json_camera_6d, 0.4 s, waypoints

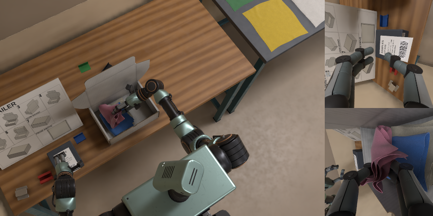R -223 20 1695, -80 50 33, 39 2 92, 0, tips 0 -8 146, 12 5 147, -12 6 148. L -416 225 1501, -27 -29 92, 37 85 38, 22, tips 0 21 145, 12 -19 147, -12 -19 146. Base. Camera 2476, 6 -37 -93
{"right": {"position": [-0.223, 0.020, 1.695], "rotation": [-0.452, -0.867, 0.210, 0.393, 0.018, 0.919], "gripper": 0.000, "thumb": [0.000, -0.008, 0.146], "index": [0.012, 0.005, 0.147], "middle": [-0.012, 0.006, 0.148]}, "left": {"position": [-0.416, 0.225, 1.501], "rotation": [0.887, -0.446, 0.120, 0.374, 0.846, 0.381], "gripper": 0.022, "thumb": [0.000, 0.021, 0.145], "index": [0.012, -0.019, 0.147], "middle": [-0.012, -0.019, 0.146]}, "base": [0.000, 0.000, 0.000]}

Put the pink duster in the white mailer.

{"right": {"position": [-0.217, 0.033, 1.703], "rotation": [-0.423, -0.864, 0.272, 0.376, 0.106, 0.921], "gripper": 0.000, "thumb": [0.000, 0.016, 0.132], "index": [0.012, -0.011, 0.137], "middle": [-0.012, -0.015, 0.137]}, "left": {"position": [-0.416, 0.224, 1.501], "rotation": [0.887, -0.446, 0.120, 0.374, 0.846, 0.381], "gripper": 0.023, "thumb": [0.000, 0.021, 0.145], "index": [0.012, -0.019, 0.147], "middle": [-0.012, -0.019, 0.146]}, "base": [0.000, 0.000, 0.000]}
